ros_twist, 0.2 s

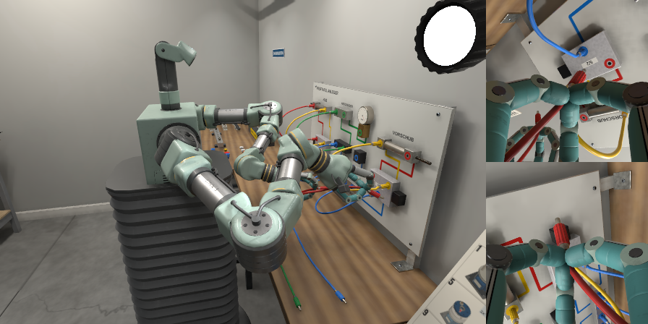R 531 -346 262, 83 -8 -56, -37 66 -65, 1, tips 0 -9 135, 8 2 132, -7 2 131. L 468 -185 195, 90 -33 -30, 35 94 3, 0, tips 0 10 134, 8 -2 132, -7 -1 132. Base. Camera 95 -955 610, 16 92 -35, 98 -18 -4

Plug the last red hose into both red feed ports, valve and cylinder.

right_twist: {linear: {x: 0.069, y: 0.031, z: 0.111}, angular: {x: 0.00, y: -0.44, z: 0.53}}
right_gripper: {position: 0.021}
right_thumb: {thumb_x: 0.000, thumb_y: 0.000, thumb_z: 0.000}
right_index: {index_x: 0.000, index_y: 0.000, index_z: 0.000}
right_middle: {middle_x: 0.000, middle_y: 0.000, middle_z: 0.000}
left_twist: {linear: {x: 0.112, y: -0.025, z: 0.057}, angular: {x: -0.18, y: -0.33, z: -0.13}}
left_gripper: {position: 0.022}
left_thumb: {thumb_x: 0.000, thumb_y: 0.000, thumb_z: 0.000}
left_index: {index_x: 0.000, index_y: 0.000, index_z: 0.000}
left_middle: {middle_x: 0.000, middle_y: 0.000, middle_z: 0.000}
cmd_vel: {linear: {x: 0.000, y: 0.000}, angular: {z: 0.00}}
